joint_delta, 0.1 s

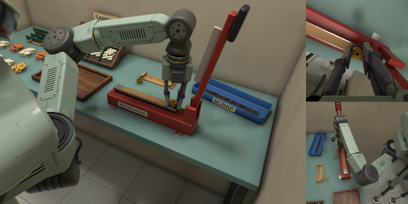R joints -59 109 65 112 63 105 -106, 621 -15 94, 0 1 -100, 70 -72 0, 24. Torso joints 487. Base. Camera 157 -396 577, 54 55 -64, 73 -68 3

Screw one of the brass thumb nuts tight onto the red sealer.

R502496499497499504755493
